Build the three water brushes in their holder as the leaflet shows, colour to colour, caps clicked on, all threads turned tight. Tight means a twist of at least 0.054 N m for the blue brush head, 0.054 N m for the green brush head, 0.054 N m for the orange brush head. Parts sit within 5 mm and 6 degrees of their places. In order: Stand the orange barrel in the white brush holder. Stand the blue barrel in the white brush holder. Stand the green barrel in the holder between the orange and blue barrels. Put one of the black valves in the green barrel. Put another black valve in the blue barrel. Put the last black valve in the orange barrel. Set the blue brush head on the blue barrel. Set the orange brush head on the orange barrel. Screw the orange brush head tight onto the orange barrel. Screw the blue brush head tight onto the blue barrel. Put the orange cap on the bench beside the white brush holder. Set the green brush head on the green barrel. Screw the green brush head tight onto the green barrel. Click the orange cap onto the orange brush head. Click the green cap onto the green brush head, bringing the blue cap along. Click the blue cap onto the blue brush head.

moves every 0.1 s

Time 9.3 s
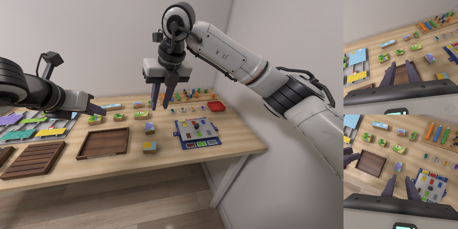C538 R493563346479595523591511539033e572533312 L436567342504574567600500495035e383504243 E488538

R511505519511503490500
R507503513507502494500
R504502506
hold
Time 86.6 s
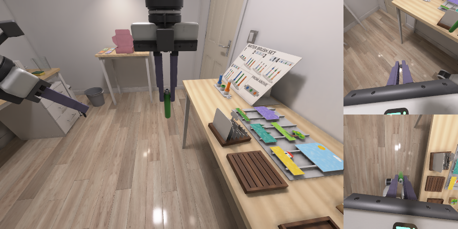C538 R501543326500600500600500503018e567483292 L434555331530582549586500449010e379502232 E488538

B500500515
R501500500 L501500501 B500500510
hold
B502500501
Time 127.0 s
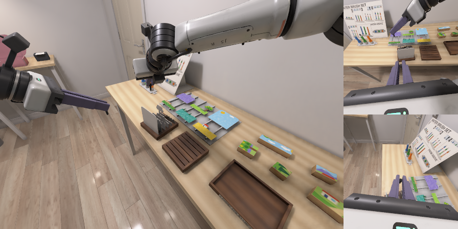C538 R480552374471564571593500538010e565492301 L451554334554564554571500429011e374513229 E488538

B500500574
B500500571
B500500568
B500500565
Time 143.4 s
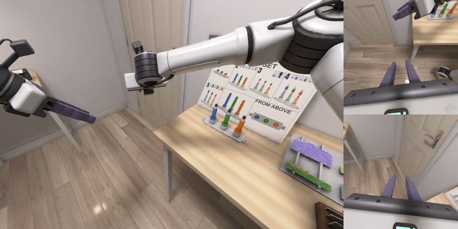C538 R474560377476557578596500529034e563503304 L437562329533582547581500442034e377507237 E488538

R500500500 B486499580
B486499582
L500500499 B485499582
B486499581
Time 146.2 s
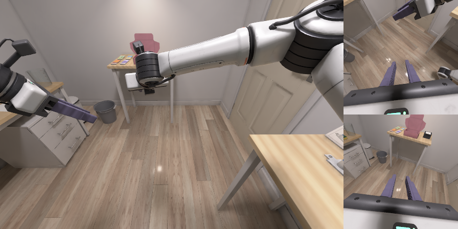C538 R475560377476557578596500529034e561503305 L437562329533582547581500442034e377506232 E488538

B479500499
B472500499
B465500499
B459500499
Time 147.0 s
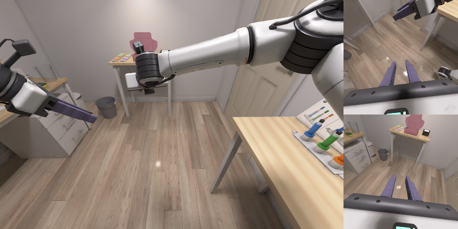C538 R475560377476557578596500529034e561503305 L437562330533582547581500442034e377506233 E488538

B435500498
B433500498
B431500498
B429500499
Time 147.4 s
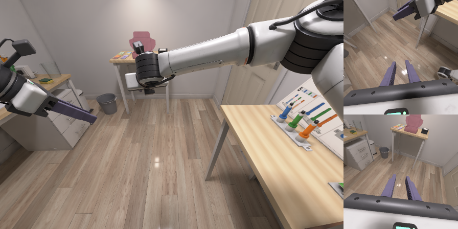C538 R475560377476557578596500529034e561503305 L437562330533582547581501442034e377506233 E488538

B428500499
B429500498
B431501498
B432501498
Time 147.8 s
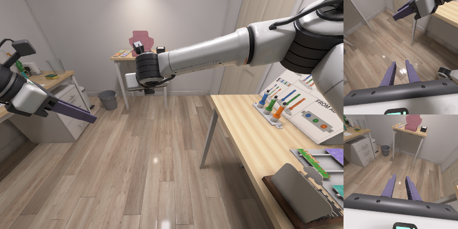C538 R475560377476557578596500529034e562503302 L437562330533582547581501442034e378507229 E488538

B434500499
B438500499
B442500499
B446500498
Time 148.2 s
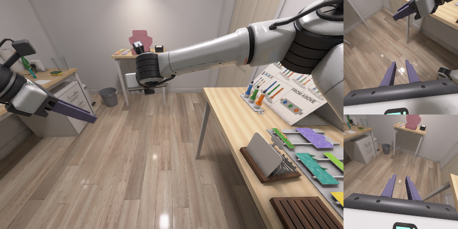C538 R475559377476557579596500529034e562503303 L437562330533582547581501442034e378507230 E488538

B451500499
B457500499
B464500499
B470500499
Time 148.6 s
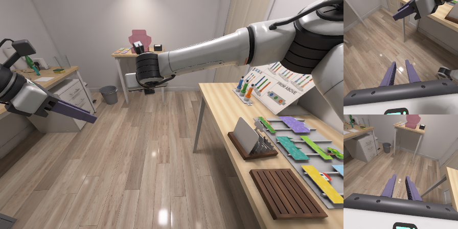C538 R475559377476557579596500529034e562503304 L437562330533582547581501442034e377507231 E488538

B477500499
B484500500
B491500500
B497500499
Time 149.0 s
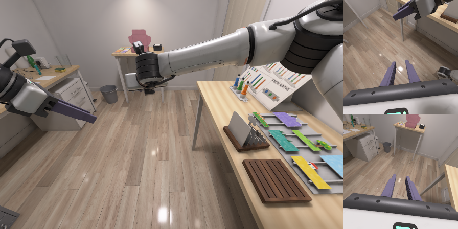C538 R475560377476557579596500529034e561503306 L437562330533582547581501442034e377507233 E488538

B500500496
B501500492
B500500487
B500500481
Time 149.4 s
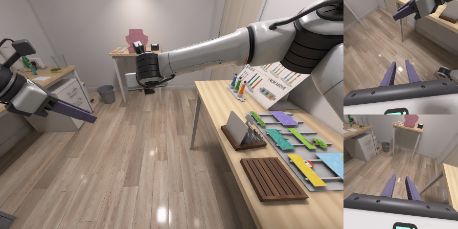C538 R475560377476557578596500529034e561503305 L437562330533582547581501442034e377506233 E488538

B499500476
R501500500 L501500501 B499500472
R501500500 B500500468
B500500464
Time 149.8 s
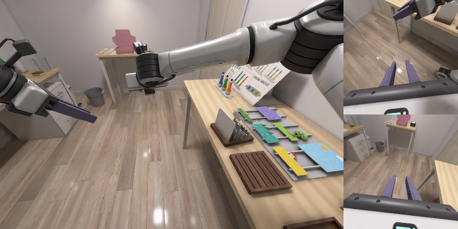C538 R475560377476557578596500529034e561503306 L437562330533582547581501442034e377506233 E488538

B500500459
R501500500 B500500455
B500500451
B500500447
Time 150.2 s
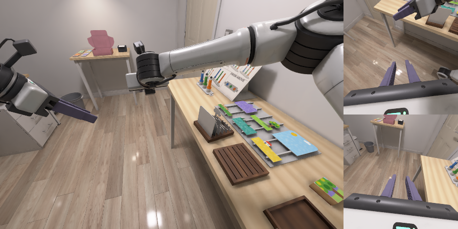C538 R475560377476557578596500529034e562503305 L437562330533582547581500442034e377506233 E488538

B500500443
L501500500 B500500440
B500500436
R501500500 B500500433
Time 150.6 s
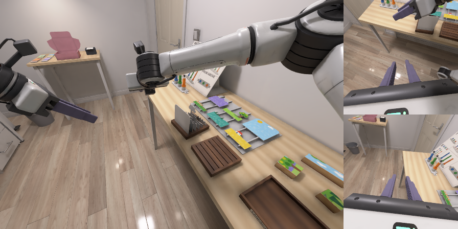C538 R475560377476557578596500529034e562503305 L437562330533582547581500442034e377506233 E488538

B500500430
B500500428
B500500425
B500500423
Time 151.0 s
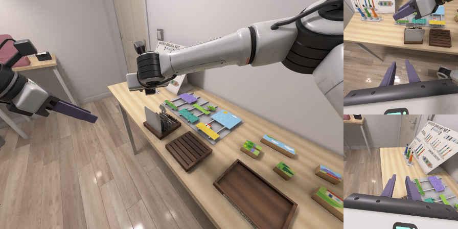C538 R475560377476557578596500529034e562503305 L437562330533582547581500442034e377506233 E488538

B500500420
B500500419
B500500417
B500500416
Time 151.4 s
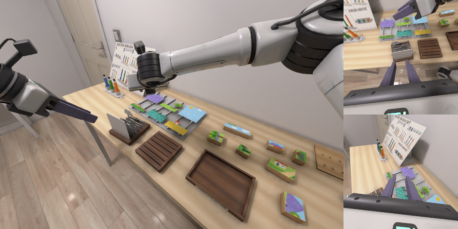C538 R475560377476557578596500529034e562503305 L437562330533582547581500442034e377506233 E488538

B500500415
B500500415
B500500414
B500500414
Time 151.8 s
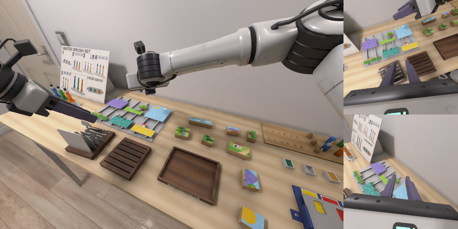C538 R475560377476557578596500529034e562503305 L437562330533582547581500442034e377506233 E488538

B500500414
B500500415
B500500415
B500500416
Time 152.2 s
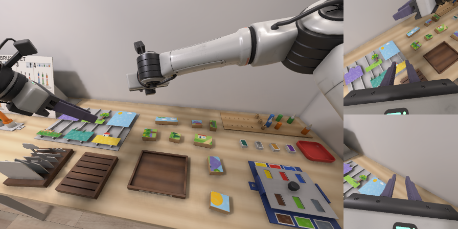C538 R475560377476557578596500529034e562503305 L437562330533582547581500442034e377506233 E488538

B500500417
B500500418
B500500420
B500500422
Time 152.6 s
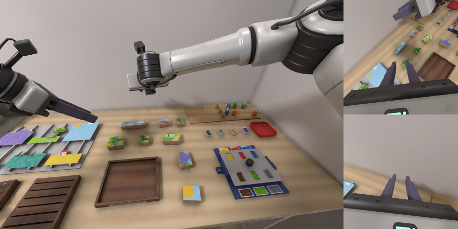C538 R475560377476557578596500529034e562503305 L437562330533582547581500442034e377506233 E488538

B500500425
B500500427
B500500429
B500500432
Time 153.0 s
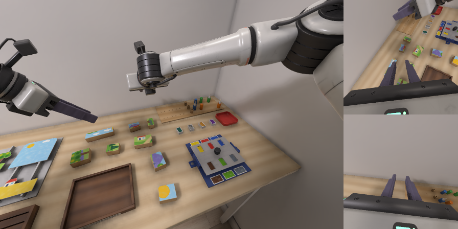C538 R475560377476557578596500529034e562503305 L437562330533582547581500442034e377506233 E488538

B500500436
B500500439
B500500442
B500500446
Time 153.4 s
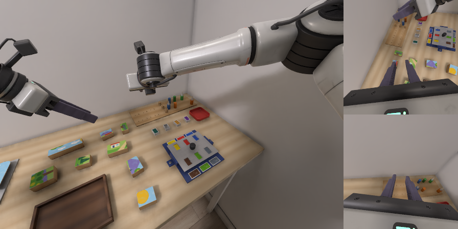C538 R475560377476557578596500529034e562503305 L437562330533582547581501442034e377506233 E488538

R499500500 B500500450
B500500454
B500500458
B500500462
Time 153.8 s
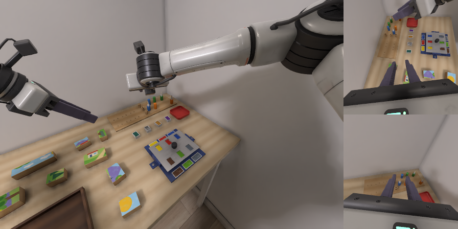C538 R475560377476557578596500529034e562503305 L437562330533582547581501442034e377506233 E488538

L499500500 B500500466
B500500471
R499500500 B500500476
B500500480
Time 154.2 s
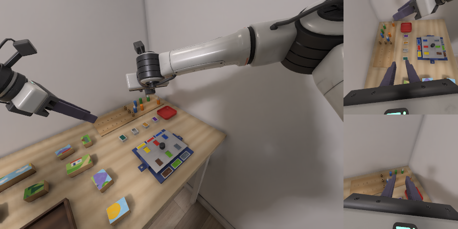C538 R475560377476557578596500529034e562503305 L437562330533582547581501442034e377506234 E488538

L500500499 B500500485
R499500500 L499500499 B500500490
B500500495
hold
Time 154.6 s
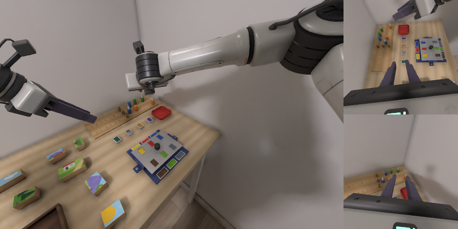C538 R475560377476557578596500529034e561503305 L437562330533582547581501442034e377507233 E488538

hold
R501505505500500500497 L501501507500500500497
R503512511 L502503515
R505524519 L503509528501500499500
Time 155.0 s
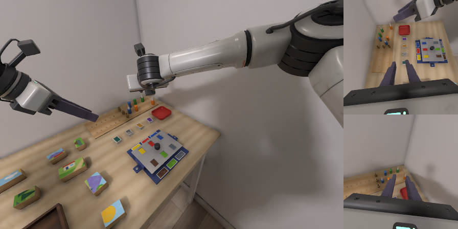C538 R475562380476557578596500529034e561505306 L437563333533582547581500442034e378506236 E488538

R507535524 L504514539502500499500
R507542527500501500500 L504518545502500499500
R506543528e493526507 L505520546502500498500
R504538525 L505521546503500498500
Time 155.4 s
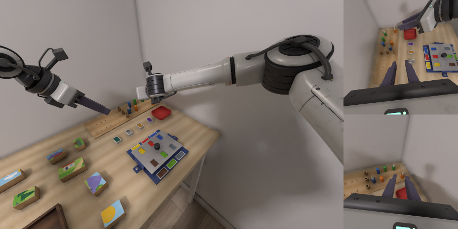C538 R478579391477558578596500528031e559516310 L439570351535580548581500441031e384509250 E488538

R503531523 L504521546503500499500
R500522518 L505521546503500499500
R498512513 L505521546503500498500
R498504507 L505521540
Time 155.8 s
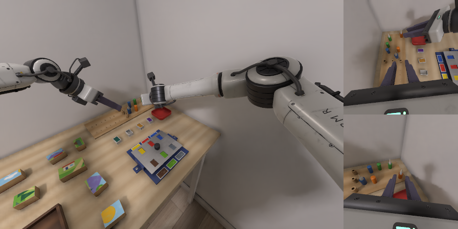C538 R478589399477558578596500528031e555524311 L442580371538578550580499441031e394518265 E488538

R499501502 L505519533502499499500
L505515522
L505511513
L503506506
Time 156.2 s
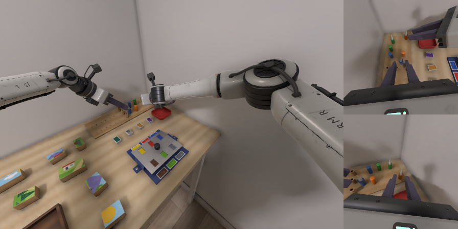C538 R478590400477558578596500528031e555525311 L444587381538577552581499441031e402526273 E488538

hold
hold
hold
R499503505 L502505503
